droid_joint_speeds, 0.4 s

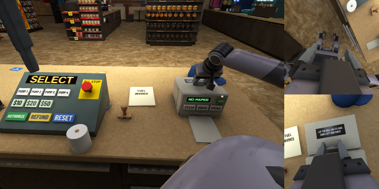R joints 105 101 -101 97 64 -69 45, 386 -668 137, 40 -40 -82, -71 -71 0, 40. L joints 144 1 -100 69 143 -102 69, 341 -19 403, 0 0 -100, 0 -100 0, 94. Torso joints 379. Camera 124 -60 463, 62 -56 -55, -67 -74 0

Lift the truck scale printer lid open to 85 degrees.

[0.00, -0.01, 0.01, -0.01, 0.00, -0.01, -0.01, 0.64, 0.00, 0.00, 0.00, 0.00, 0.00, 0.00, 0.00, 0.00, 0.000]
